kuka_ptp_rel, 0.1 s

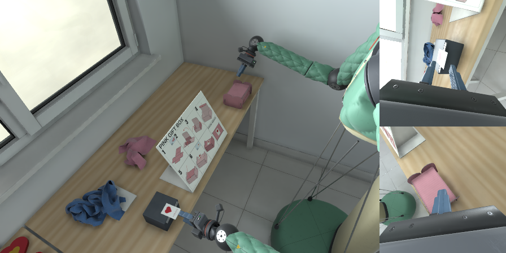R joints 15 22 1 88 -120 89 -69, 773 -348 900, 20 61 -76, 95 -31 0, 0. L joints -36 37 9 108 -22 -6 154, 516 566 847, 94 2 -34, -34 -6 -94, 34. Torso joints 908. Base. Camera 157 858 1802, 48 -53 -70, -80 -59 -10

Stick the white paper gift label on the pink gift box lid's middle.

R: GRIP(0.2)
